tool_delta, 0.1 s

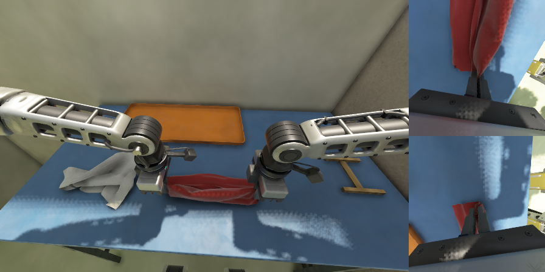R 148 415 190, 0 100 0, -6 0 -100, 7. L -116 417 206, 0 100 -1, -5 -1 -100, 3. Base. Camera 467, 0 71 70, 100 0 0

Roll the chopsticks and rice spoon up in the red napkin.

R500452501500500500497 L501453500500500500497 B500500500
